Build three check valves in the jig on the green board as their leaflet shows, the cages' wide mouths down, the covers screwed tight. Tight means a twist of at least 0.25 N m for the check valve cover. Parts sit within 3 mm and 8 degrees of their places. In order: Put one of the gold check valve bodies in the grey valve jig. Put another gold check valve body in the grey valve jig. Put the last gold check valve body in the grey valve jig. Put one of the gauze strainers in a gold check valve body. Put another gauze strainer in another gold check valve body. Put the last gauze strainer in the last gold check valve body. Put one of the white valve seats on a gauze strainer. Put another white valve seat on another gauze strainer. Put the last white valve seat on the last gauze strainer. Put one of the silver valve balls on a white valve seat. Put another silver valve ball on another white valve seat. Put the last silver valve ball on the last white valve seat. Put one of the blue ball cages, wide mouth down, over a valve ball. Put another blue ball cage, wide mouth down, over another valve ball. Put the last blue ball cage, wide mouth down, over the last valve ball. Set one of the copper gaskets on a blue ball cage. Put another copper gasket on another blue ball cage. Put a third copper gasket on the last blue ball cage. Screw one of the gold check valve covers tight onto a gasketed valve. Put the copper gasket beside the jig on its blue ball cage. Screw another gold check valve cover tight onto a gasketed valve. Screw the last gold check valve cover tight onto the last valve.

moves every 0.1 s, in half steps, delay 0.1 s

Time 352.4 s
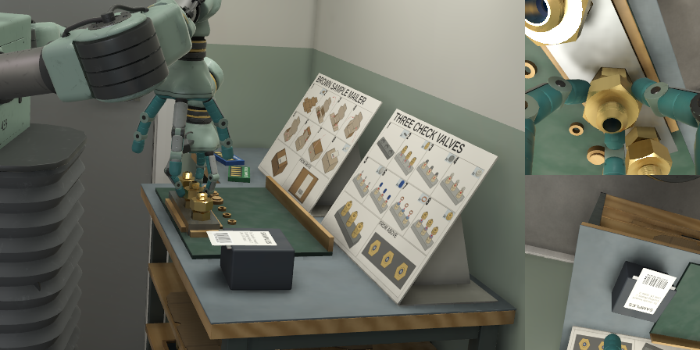C514 R472577575500600500500500600142t500418647i571541647m429541647e457532508 L470624692500600500405500467036t500526646i521485646m476489647e424550743

Lt500501500i500500501m500500501
Lt500502500i501499500m499499500
Lt500503500i503499500m498498500
L498490499t500503499i503499499m498498499
L498478499t500505500i505499500m496496500
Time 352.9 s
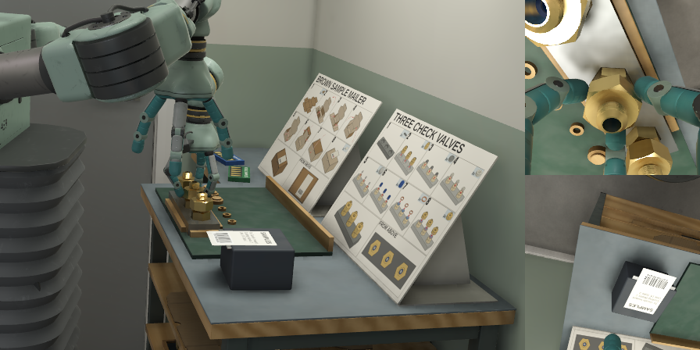C514 R472577575500600500500500600142t500418647i571541647m429541647e457532508 L470624692500600500405500468042t500529646i523483647m474488647e424550743

L498454499t500503500i504500500m497496499
L498430499m499497500
L498410499i502501500
L498396499t500501501
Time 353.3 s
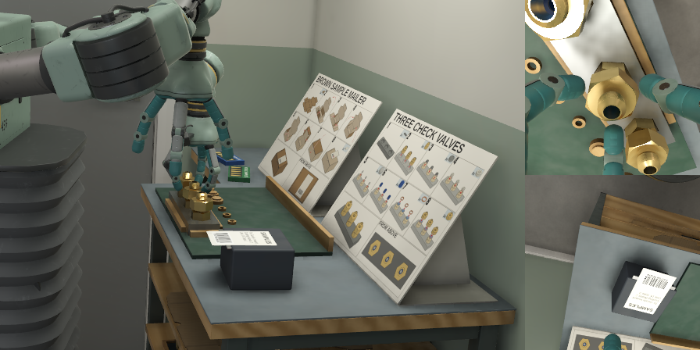C514 R472577575500600500500500600142t500418647i571541647m429541647e457532508 L470617692500600500405500469049t500532646i528483647m471484647e423546743

L499402498
L499420498
L498446499
hold
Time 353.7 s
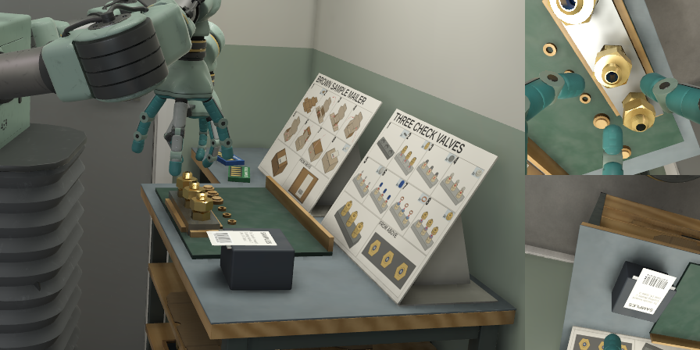C514 R472577575500600500500500600142t500418647i571541647m429541647e457532508 L470603692500600500405500469050t500533647i528484647m471484647e422541743

L498486499
hold
hold
hold
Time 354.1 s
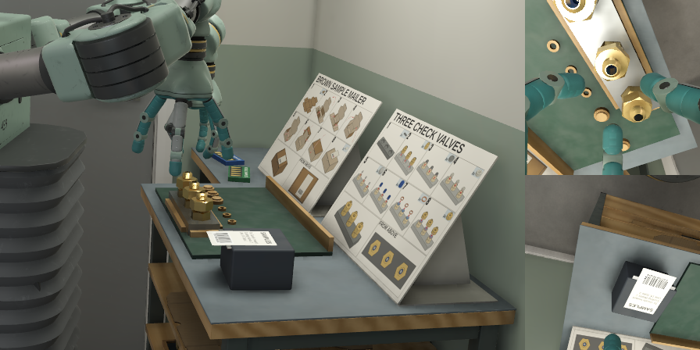C514 R472577575500600500500500600142t500418647i571541647m429541647e457532508 L470601692500600500405499469050t500533647i528484647m471484647e422540743

hold
hold
hold
hold
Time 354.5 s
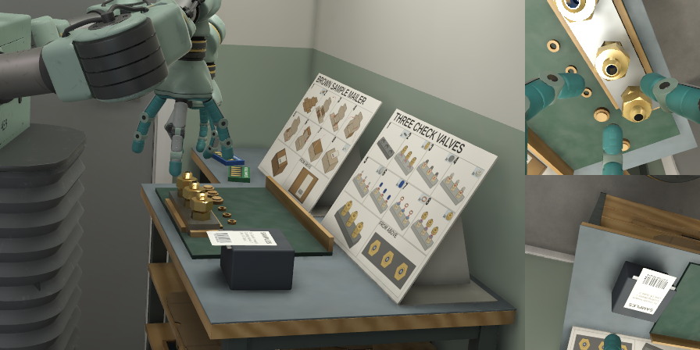C514 R472577575500600500500500600142t500418647i571541647m429541647e457532508 L470601692500600500405499469050t500533647i528484647m471484647e422540743

hold
hold
hold
hold
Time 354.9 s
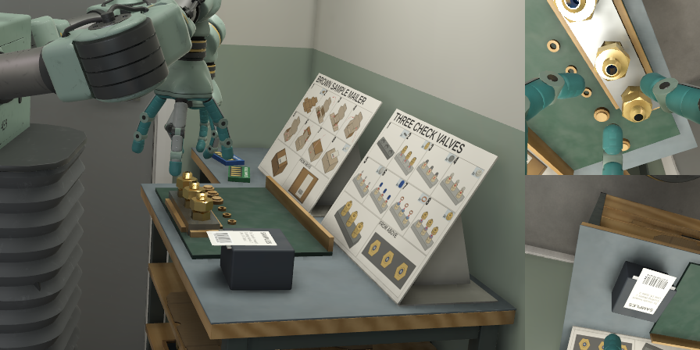C514 R472577575500600500500500600142t500418647i571541647m429541647e457532508 L470601692500600500405499469050t500533647i528484647m471484647e422540743

done
